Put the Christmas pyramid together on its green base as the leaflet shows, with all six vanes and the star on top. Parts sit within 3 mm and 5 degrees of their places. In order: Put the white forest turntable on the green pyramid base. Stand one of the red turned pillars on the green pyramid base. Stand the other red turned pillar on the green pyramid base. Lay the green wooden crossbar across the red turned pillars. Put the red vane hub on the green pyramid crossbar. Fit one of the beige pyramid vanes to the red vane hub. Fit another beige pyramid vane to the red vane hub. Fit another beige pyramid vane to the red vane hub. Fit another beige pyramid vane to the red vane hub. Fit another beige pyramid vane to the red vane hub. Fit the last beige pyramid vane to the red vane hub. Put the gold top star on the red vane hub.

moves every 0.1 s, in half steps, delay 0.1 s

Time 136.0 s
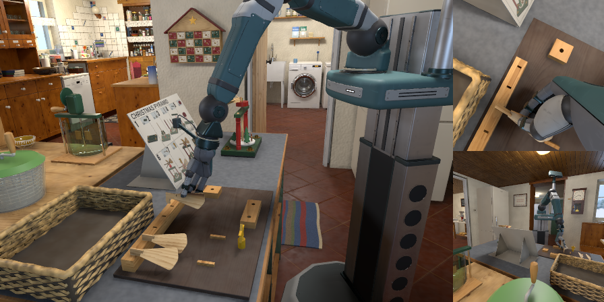C520 R470595436453565440525575562000t516542622i520554624m504555624e535466467

R533468598501514498500
R535468599501516498500
R534468600501518498500
R532468600501518498500
R533468598501520498500
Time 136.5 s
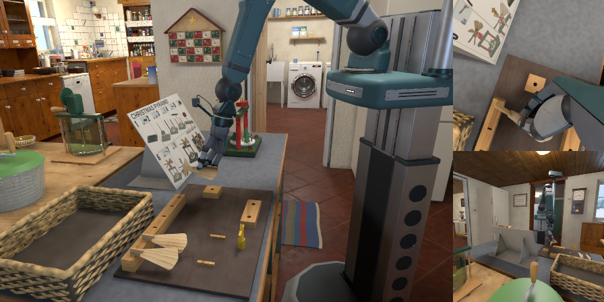C520 R479587461445566448534574558000t516542622i520554624m504555624e538452480

R535468599501520498500
R535468599501520498500
R534468600501522498500
R532468600501524498500
R534468600501524498500
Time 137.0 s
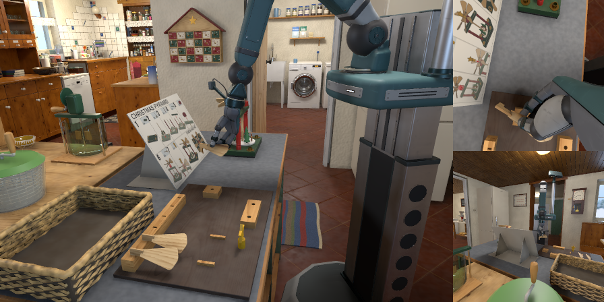C520 R488578487438566459544574551000t516542622i520554624m504555624e544441494

R535468599501524498500
R535468599501526498500
R534468600501526498500
R534468600501526498500
R532468600501526498500
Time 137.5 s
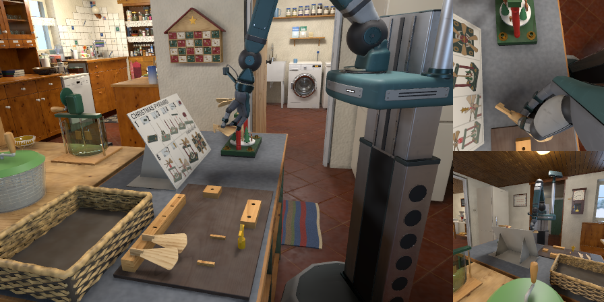C520 R497570512431567473555573540000t516542622i520554624m504555624e554433506

R534468600501528498500
R534468600500528500500
R534468600500528500500
R534468600501528498500
R533468602499528497500
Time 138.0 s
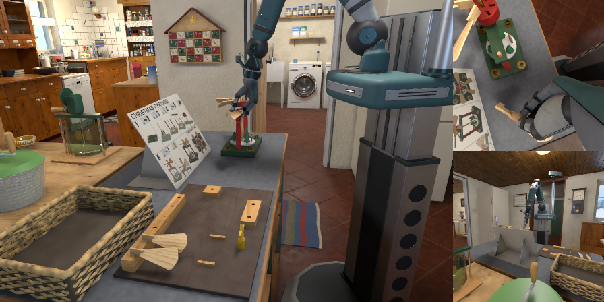C520 R506562537427568491564573526000t516542622i520554624m504555624e564427516

R533468602499528497500
R533466602500526500500
R536468601500526500500
R534476596500524500500
R528488584500520500500
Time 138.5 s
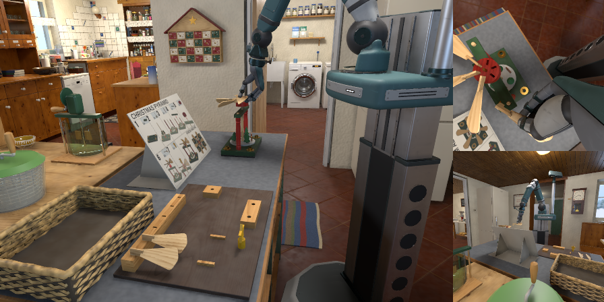C520 R514553563428569508569572509000t516542622i520554624m504555624e574425523

R516506554500512500500
R507518523
R504518506500502500500
R502510501
hold
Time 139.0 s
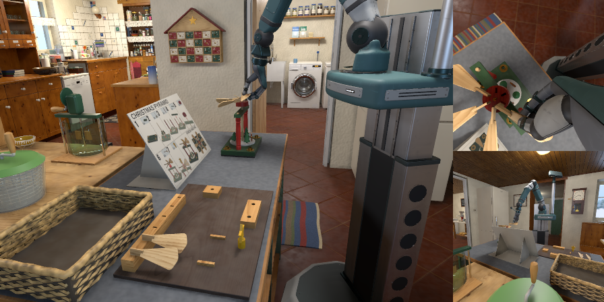C520 R518554575429569514570571503000t516542622i520554624m504555624e574427528

hold
hold
R500504500
R500508500
R500510500
R500510500
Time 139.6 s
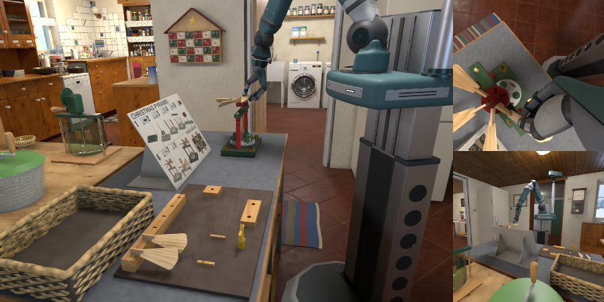C520 R518556575429569515570572502000t516542622i520554624m504555624e573427529

R500512500
R500512500t500510497i500492497
R500512500
R501512498
R501512498
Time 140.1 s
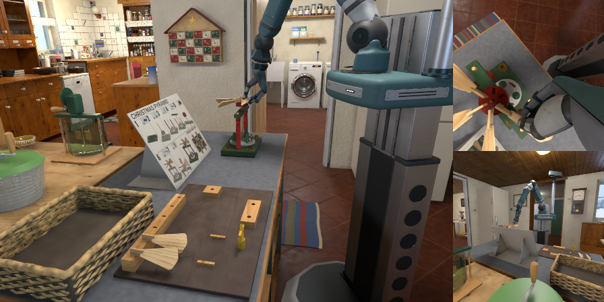C520 R518559575429569515570572502000t516542623i521554624m504555624e571429530

R500510500t500511496i500491497m501496499
hold
R502502501
hold
Rt501512496m500495498
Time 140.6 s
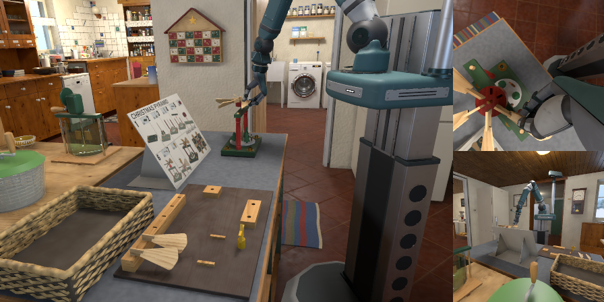C520 R518561575429569515570572503000t516541623i522554624m505555625e570430531

hold
hold
R498502499
R498504499
R500504500
